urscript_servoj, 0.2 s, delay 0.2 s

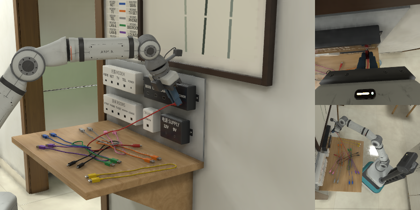R joints -16 30 60 13 62 -26, 728 234 213, 41 32 -86, 62 -78 0, 10. Torso joints 264. Base. Camera 754 -1305 564, -6 97 -23, 100 6 0
servoj([-0.2765, 0.5203, 1.0414, 0.2230, 1.0832, -0.4506])
rq_move(231)
set_torso([0.264])
set_base([0.000, 0.000, 0.0000])

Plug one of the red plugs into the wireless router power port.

servoj([-0.2843, 0.5577, 0.9894, 0.2207, 1.0800, -0.4382])
rq_move(255)
set_base([0.000, 0.000, -0.0004])
